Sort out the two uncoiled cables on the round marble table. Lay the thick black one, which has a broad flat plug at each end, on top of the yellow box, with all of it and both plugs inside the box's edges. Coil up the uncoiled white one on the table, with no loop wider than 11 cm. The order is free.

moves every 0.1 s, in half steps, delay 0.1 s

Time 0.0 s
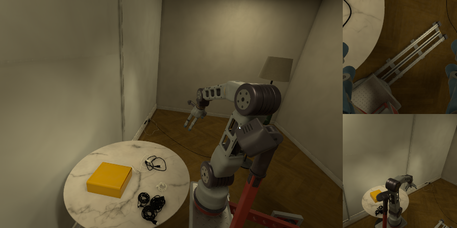C523 R551614497495589546563468570126t518426647i518574647m482574647r482426647e575534378

hold
R500496500
R502488500e504488499
R502476500e508474501
R502462500e512460502
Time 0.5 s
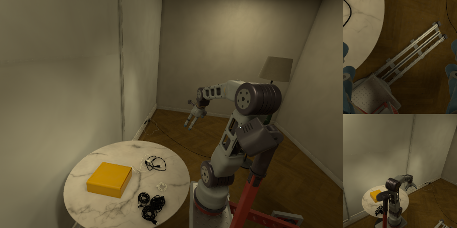C523 R551612497495589546563467570126t518426647i518574647m482574647r482426647e575534378

R502452500e514456502
R502444500e516454502
R502448500e517454504
R502452500e519454505
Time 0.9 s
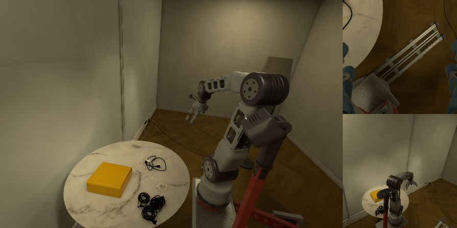C523 R551602497495589546563467570126t518426647i518574647m482574647r482426647e578525378

R502456500e519454505
R500456500e519454505
R502458500e519454507
R502458500e521454507
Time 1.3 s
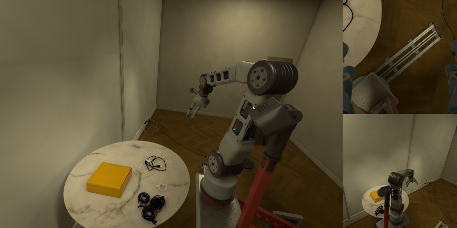C523 R552593497495589546563467570126t518426647i518574647m482574647r482426647e582516379

R500456500e521454507
R500456500e523454509
R502454500e523452509
R500454502e526452511
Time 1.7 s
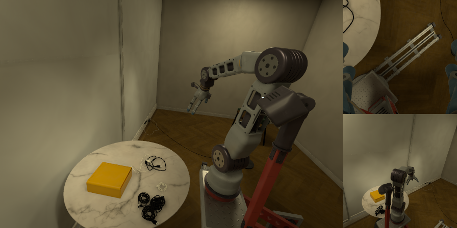C523 R552584497495589546563467570126t518426647i518574647m482574647r482426647e586507380

R500454502e526452513
R498456500e526452513
R498460498e526452515
R496468501e527452519
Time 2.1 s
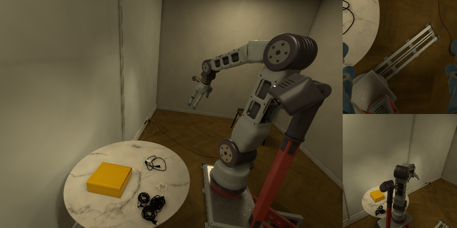C523 R552574497495589546563467570126t518426647i518574647m482574647r482426647e593494383

R496480503e518464516
R496492501e507482509
hold
hold
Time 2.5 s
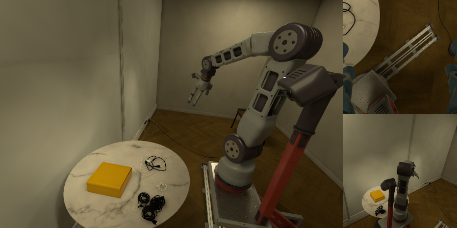C523 R551572497495589546563467570126t518426647i518574647m482574647r482426647e595490386

hold
R500498500
B500495500
B500483500
B500467500
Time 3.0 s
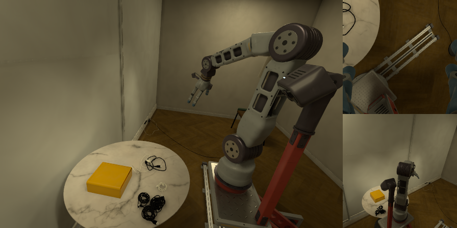C523 R551571497495589546563467570126t518426647i518574647m482574647r482426647e595490386

B500453500
B501443500
B501438500
B500437500
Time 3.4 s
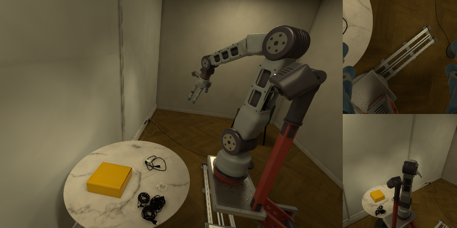C523 R553571514495589546563467570126t518426647i518574647m482574647r482426647e597490403

B500441500
B500450501
B500463501
B500479500
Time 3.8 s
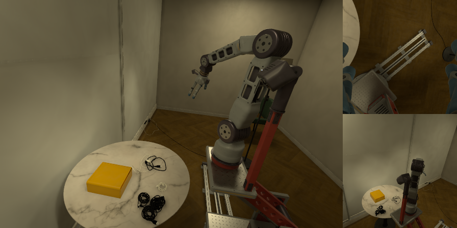C523 R556572540495589546563468570126t518426647i518574647m482574647r482426647e601490430

hold
hold
hold
hold
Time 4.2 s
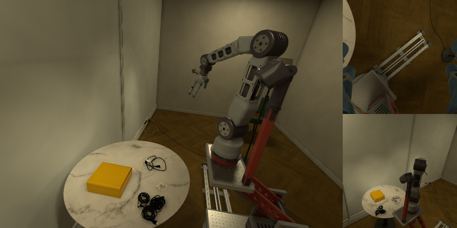C523 R557571543495589546563467570126t518426647i518574647m482574647r482426647e601490432

hold
R462530517501494504500t500501500i500499500m500499500r500501500
R426562532503490510500t500505500i500495500m500495500r500505500
R402584538502486512500t500508500i500492500m500492500r500508500
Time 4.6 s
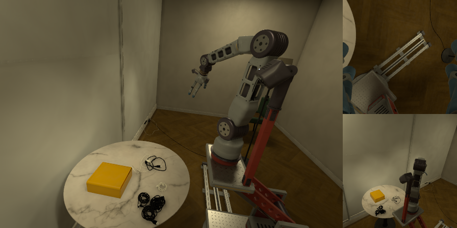C523 R555573544493589546563468571126t518426647i518574647m482574647r482427647e600489433

R405580529504486514500t500510500i500490500m500490500r500510500
R404584523502486514500t500510500i500490500m500490500r500510500
R405586517502488516500t500508500i500490500m500490500r500510500
R406590509502488516500t500506500i500489500m500489500r500511500
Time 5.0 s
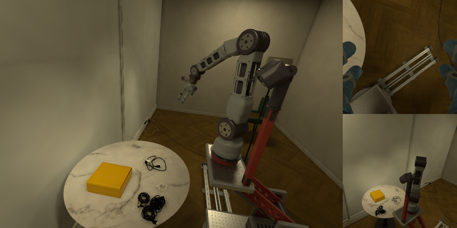C523 R535590550482587546558472576108t518438647i518562647m482562647r482438647e591489451

R407592501502488516500t500505500i500489500m500489500r500511500
R410594492502488516500t500506500i500489500m500489500r500511500
R412596488500488516500t500507500i500489500m500489500r500511500
R414598479500488516500t500508500i500489500m500489500r500511500
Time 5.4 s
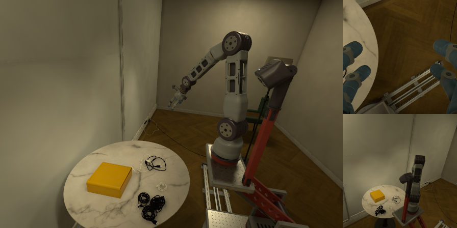C523 R514611550468584545554477581085t518447647i518548647m482548647r482452647e575493470

R417600471500490516500t500508500i500489500m500489500r500511500
R422600462500490516500t500508500i500489500m500489500r500511500
R425602456500490516500t500508500i500488500m500488500r500512500
R432602449500490516500t500508500i500495500m500495500r500505500
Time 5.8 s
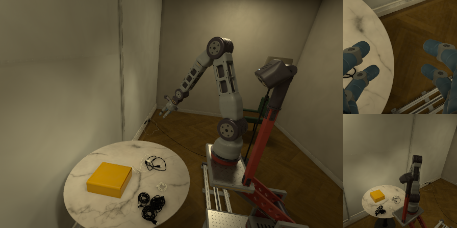C523 R497631544457580542550483585062t518457647i518535647m482535647r482465647e558502482

R440604442498492516500t500509500i500495500m500495500r500505500
R449602436498492516500t500510500
R454602432498492516500t500503499i500493498m500493498r500507498
R464602426498492516500t500515496i500476492m500476492r500524492
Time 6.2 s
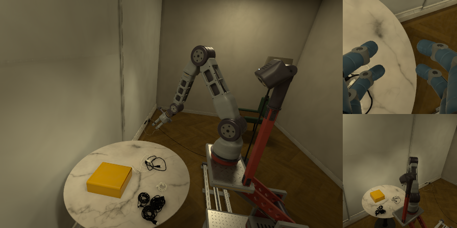C523 R486649534448576539547488587047t518466647i518529647m482529647r482471647e544511489

R473602421498492516500t500503500i500500499m500500499r500500499
R484598415500492516500t500507499i500496499m500496499r500504499
R494596412500492514500t500496502i500512504m500512504r500487504
R504592409500492514500t500498501
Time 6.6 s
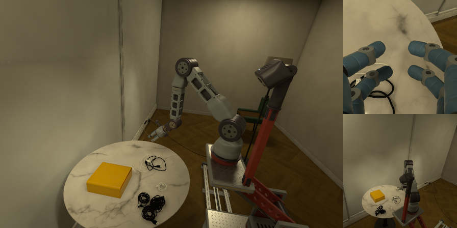C523 R480672516437569535543495590030t518475646i518520644m482520644r482480644e519535493

R515588405500492516500i500507502m500507502r500493502
R529582401500492516500
R536572408500492514500
R526544442501494510500
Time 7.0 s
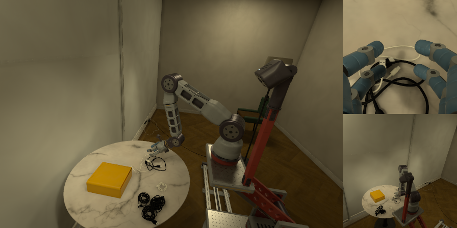C523 R483687498429563531539498592039t518472647i518527647m482527647r482472647e506555489

R511518476
hold
hold
hold
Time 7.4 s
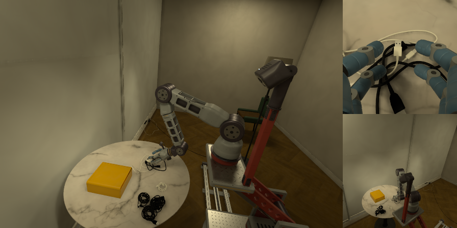C523 R486693491426560530537500593039t518472647i518528647m482528647r482472647e500566486

R486510504500502500500t500502500i500498500m500498500r500502500
R473520506t500505500i500495500m500495500r500505500
R467524507500504500500t500505500i500495500m500495500r500505500
R469522506t500505498i500493498m500493498r500507498
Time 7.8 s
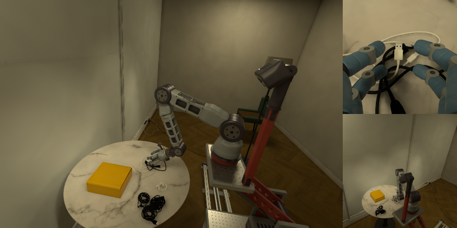C523 R482696492426560531538500592032t518476647i518524647m482524647r482476647e499568484

R473520506t500515495i500478492m500478492r500522492
R475518509500502500500t500501500i500499500m500499500r500501500
R479518509t500497502
R481516509
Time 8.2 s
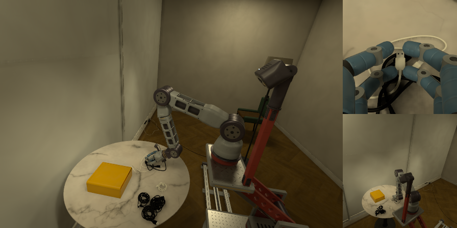C523 R477700493426560532540500592020t518481646i518517645m482517645r482483645e497570483

R489510506
Rr500497501
hold
Rr500496501
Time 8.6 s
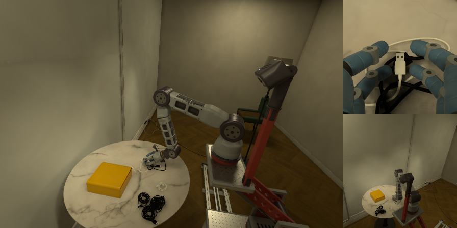C523 R476701494426560532540500592027t518479647i518521646m482521646r482480646e497571483

Rr500496502
hold
Rr500496502
Rr500496501
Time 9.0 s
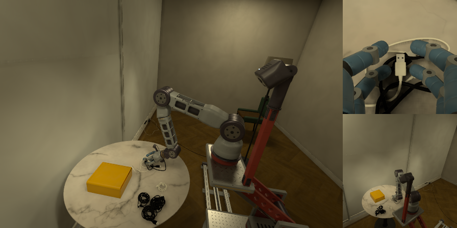C523 R475701494426560532540500592027t518479647i518521646m482521646r482479646e497571484

Rr500496501
Rr500496501
hold
hold
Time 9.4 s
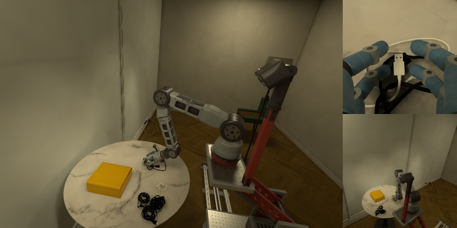C523 R475701494426560532540500592027t518479647i518521646m482521646r482479647e497571484

Rr500495501
hold
Rt500503499i500498500m500498500r500501500
Rt500505500i500496500m500496500r500500501
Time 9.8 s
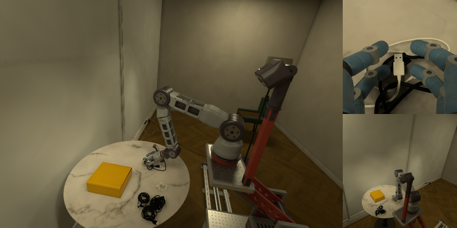C523 R475701494426560532540500592026t518479647i518521646m482521646r482478647e497571484

Rt500505500i500496500r500501500
Rt500504500i500496500m500496500r500499500
Rt500505500i500496500m500496500r500499500
Rt500505500i500496500m500496500
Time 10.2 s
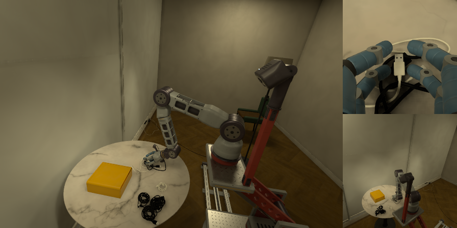C523 R475701494426560532540500592017t518484646i518517646m482517646r482479647e497571483

Rt500505500i500496500m500496500
Rt500505500i500496500m500496500
Rt500505500i500496500m500496500
Rt500505500i500495500m500496500
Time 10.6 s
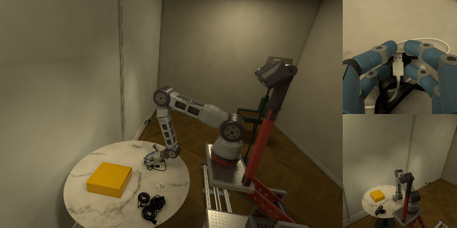C523 R475701494426560532540500592006t518491647i518512646m482512646r482479647e497571483

Rt500505500i500495500m500495500
Rt500505500i500495500m500495500
Rt500505500i500495500m500495500
Rt500505500i500494500m500494500
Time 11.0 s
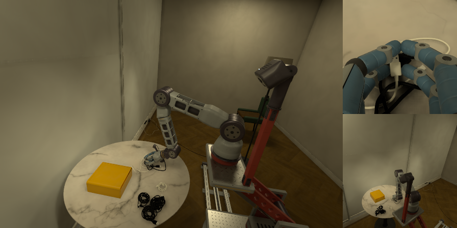C523 R475701494426560532540500592000t518496647i518509647m482508647r482478647e497571484

Ri500493499m500500499
Ri500491499m500500499
Rt500507497i500491496m500492497r500506499
Rt500513493i500483491m500484493r500514495
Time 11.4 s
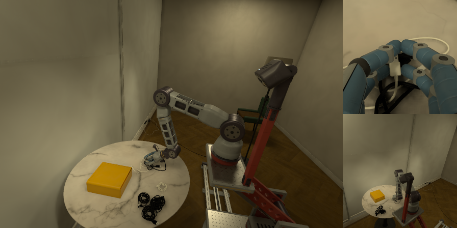C523 R475701494426560532540500592000t518496649i518508649m482508647r482478647e497571483

Rt500519489i500475485m500476488r500522491
Rt500521488i500471483m500474485r500526489
R500500500500500498500
R500492500500498498500t500519489m500475486
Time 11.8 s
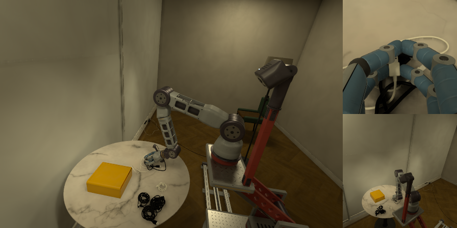C523 R475701494426560532540500592000t518498647i518508648m482505646r482479646e497571483

R500480500500498498500
R500460500497498496500
R500440500497498492500
R500416500497498490500
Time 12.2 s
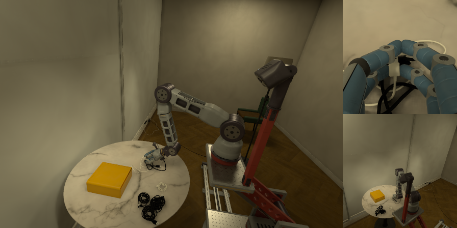C523 R475693494428563530538500592000t518498647i518508648m482505646r482479646e500561483

R498398500494498489500
R498384500494500487500t500515491i500477487m500480489r500521492
R498390500494500487500t500508495i500487493m500489495r500511497
R500430498t500504497i500493496m500494498r500505499
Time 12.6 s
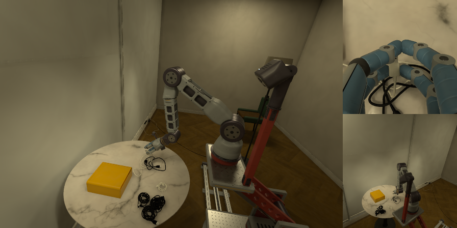C523 R475675494433569528538500593000t518498647i518508648m482505646r482479646e510540480

Rt500504498
R498500500t500504498i500493497
Ri500493497
hold
Rt500504497i500494497
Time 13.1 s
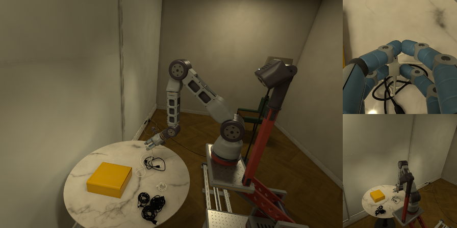C523 R475669494434570527538500593000t518497647i518508647m482506647r482478647e517529477

R500490500
R498446500497500496500t500503497
R498402500497500492500t500503498
R498376500497500490500i500495498
R498376498496500488500
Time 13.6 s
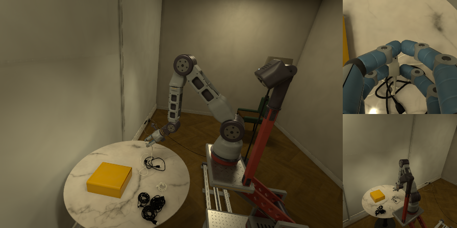C523 R474656494436573526538500593000t518496646i518508647m482506647r482478647e531513471

R498374500495500491500
R498374500495498491500
R498376500
R498376500499500496500
